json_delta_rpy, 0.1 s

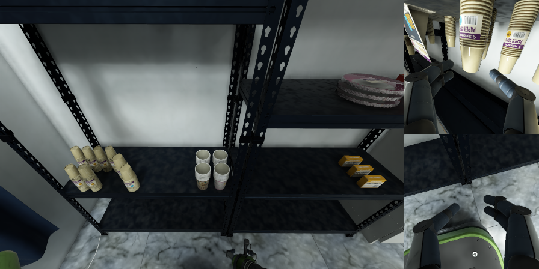R 332 -172 432, 52 -12 -84, -18 -98 3, 44, tips 0 -31 145, 12 30 146, -12 31 146. L 568 462 1445, 77 -64 0, 64 77 0, 66, tips 0 42 146, 12 -41 146, -12 -41 146. Base. Head 0 38. Camera 118 1 1277, 79 0 -62, 0 -100 0

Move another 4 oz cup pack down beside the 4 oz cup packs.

{"left": {"position": {"x": 3.3, "y": -2.8, "z": 0.0}}}
